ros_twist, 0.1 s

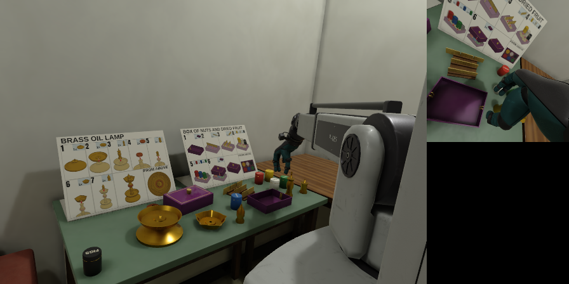R 692 -419 142, -17 3 -99, 97 -17 -17, 46, tips 15 17 122, 24 78 123, 6 78 123, -9 32 78, -18 32 70. Base. Camera -84 381 493, 84 -49 -22, -49 -87 6

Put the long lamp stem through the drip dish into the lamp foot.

twist: {linear: {x: 0.029, y: -0.152, z: 0.015}, angular: {x: -0.02, y: -0.31, z: 0.60}}
gripper: {position: 0.045}
thumb: {thumb_x: 0.000, thumb_y: 0.000, thumb_z: 0.000}
index: {index_x: 0.000, index_y: 0.000, index_z: 0.000}
middle: {middle_x: 0.000, middle_y: 0.000, middle_z: 0.000}
ring: {ring_x: 0.000, ring_y: 0.000, ring_z: 0.000}
little: {little_x: 0.000, little_y: 0.000, little_z: 0.000}
cmd_vel: {linear: {x: 0.000, y: 0.000}, angular: {z: 0.00}}
